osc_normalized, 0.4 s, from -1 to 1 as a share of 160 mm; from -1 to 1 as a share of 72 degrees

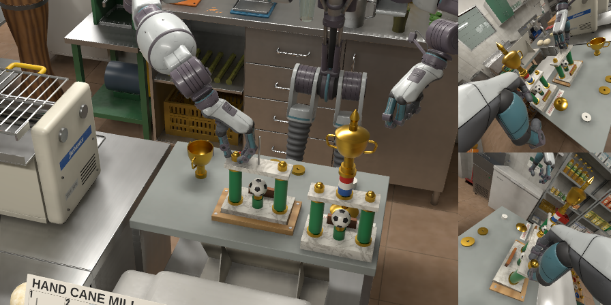R 716 -148 198, 0 0 -100, 8 100 0, 19, tips 21 38 153, 34 77 155, 9 78 155. L 578 271 284, -1 0 -100, -86 51 1, 29, tips 24 -24 133, 24 -92 135, 9 -54 93. Base. Camera 2157 236 1273, -78 -22 -58, -27 96 0

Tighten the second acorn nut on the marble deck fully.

[-0.003, 0.002, -0.001, -0.001, -0.002, -0.216, 0.99, 0.012, 0.091, -0.035, -0.005, -0.045, -0.018, -0.002, -0.035, -0.018, 0.000, 0.000, 0.000, 0.000, 0.000, 0.000, 0.50, 0.000, 0.000, 0.000, 0.000, 0.000, 0.000, 0.000, 0.000, 0.000, 0.000, 0.000, 0.000]
